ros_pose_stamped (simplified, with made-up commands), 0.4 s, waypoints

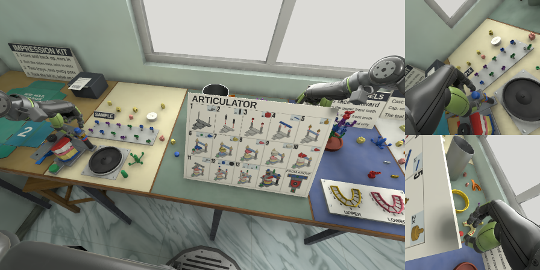R 584 -253 141, 0 0 -100, 61 79 0, 23, tips 15 28 124, 24 66 125, 6 66 125, -10 40 66, -22 40 59. L 411 493 118, 1 0 -100, -99 13 0, 11, tips 16 -29 124, 16 -66 126, 7 -44 67, -10 -42 59, -22 -40 53. Base. Camera 98 14 559, 63 11 -77, 17 -98 0
right_pose: {position: {x: 0.5844, y: -0.2534, z: 0.1409}, orientation: {x: -0.324, y: -0.946, z: -0.001, w: 0.001}}
right_gripper: {position: 0.0233}
right_thumb: {thumb_x: 0.0152, thumb_y: 0.0277, thumb_z: 0.1240}
right_index: {index_x: 0.0237, index_y: 0.0655, index_z: 0.1251}
right_middle: {middle_x: 0.0059, middle_y: 0.0665, middle_z: 0.1250}
right_ring: {ring_x: -0.0100, ring_y: 0.0402, ring_z: 0.0660}
right_little: {little_x: -0.0216, little_y: 0.0396, little_z: 0.0591}
left_pose: {position: {x: 0.4106, y: 0.4932, z: 0.1178}, orientation: {x: -0.659, y: 0.752, z: -0.001, w: 0.003}}
left_gripper: {position: 0.0109}
left_thumb: {thumb_x: 0.0155, thumb_y: -0.0290, thumb_z: 0.1242}
left_index: {index_x: 0.0157, index_y: -0.0656, index_z: 0.1259}
left_middle: {middle_x: 0.0066, middle_y: -0.0442, middle_z: 0.0675}
left_ring: {ring_x: -0.0102, ring_y: -0.0423, ring_z: 0.0594}
left_little: {little_x: -0.0216, little_y: -0.0398, little_z: 0.0532}
base: {forward: 0.0000, left: 0.0000, turn_left: 0.000}

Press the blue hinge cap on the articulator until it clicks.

right_pose: {position: {x: 0.5844, y: -0.2537, z: 0.1409}, orientation: {x: -0.330, y: -0.944, z: -0.004, w: -0.001}}
right_gripper: {position: 0.0236}
right_thumb: {thumb_x: 0.0154, thumb_y: 0.0276, thumb_z: 0.1240}
right_ring: {ring_x: -0.0101, ring_y: 0.0404, ring_z: 0.0657}
right_little: {little_x: -0.0212, little_y: 0.0397, little_z: 0.0586}
left_pose: {position: {x: 0.4109, y: 0.4934, z: 0.1326}, orientation: {x: -0.659, y: 0.752, z: -0.001, w: 0.003}}
left_gripper: {position: 0.0116}
left_thumb: {thumb_x: 0.0145, thumb_y: -0.0279, thumb_z: 0.1242}
left_index: {index_x: 0.0157, index_y: -0.0654, index_z: 0.1259}
left_middle: {middle_x: 0.0066, middle_y: -0.0440, middle_z: 0.0733}
left_ring: {ring_x: -0.0101, ring_y: -0.0393, ring_z: 0.0645}
left_little: {little_x: -0.0206, little_y: -0.0388, little_z: 0.0592}
base: {forward: 0.0000, left: -0.0002, turn_left: 0.000}
